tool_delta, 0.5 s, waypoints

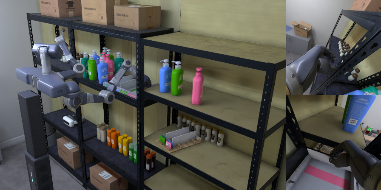R 43 755 2097, 37 89 27, 68 -6 -73, 0, tips 16 40 124, 25 54 126, 5 54 125, -10 43 56, -22 42 51. L -684 532 2551, 41 48 78, 89 -1 -46, 12, tips 15 -33 124, 24 -61 126, 6 -60 125, -9 -40 65, -21 -39 59. Base. Camera 1139, 0 37 93, 100 0 0

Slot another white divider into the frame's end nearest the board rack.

R493500507500499500500t500504499i499498499m500497499r500500500l501499501 L500500500500500500499t500500500i500500500m500501499r500500500l500500499 B500500500
